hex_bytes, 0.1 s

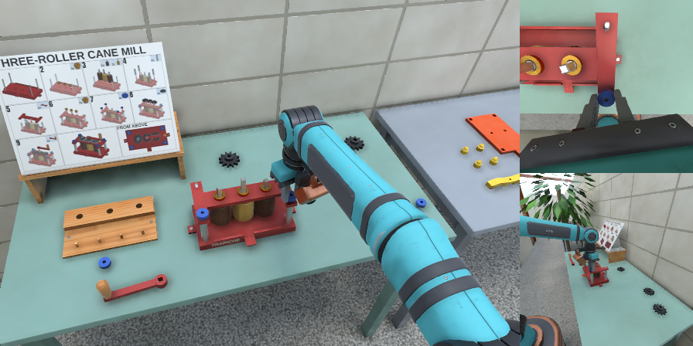R 107 729 630, 0 100 0, 87 0 49, 28. Camera 869, 3 72 69, 100 -4 0

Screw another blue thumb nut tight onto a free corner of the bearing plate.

7FF8008008008007E3D55
